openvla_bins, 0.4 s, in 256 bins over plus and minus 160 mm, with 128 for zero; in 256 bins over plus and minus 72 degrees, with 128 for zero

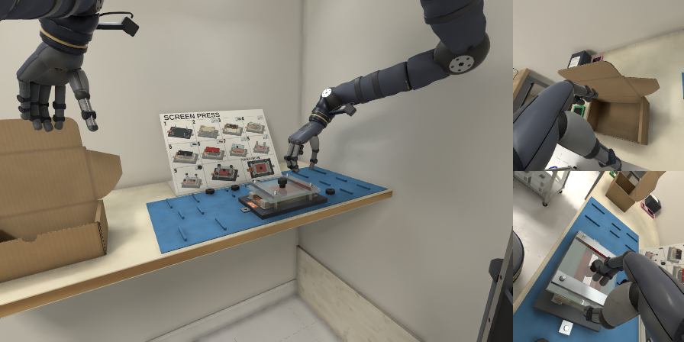R 144 -13 774, 2 96 28, -92 13 -37, 42, tips 15 19 125, 23 75 125, 6 75 125, -10 41 62, -21 39 56. L -339 -86 468, 3 96 27, 90 9 -43, 96, tips 15 12 123, 21 -106 124, 4 -106 125, -13 -107 122, -28 -104 102. Camera 301, -3 -96 -27

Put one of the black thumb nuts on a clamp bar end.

146 125 131 128 157 136 110 128 128 128 128 128 128 128 128 128 128 128 129 128 128 129 128 128 128 128 128 128 255 128 128 128 128 128 128 128 128 128 128 128 128 128 128 128
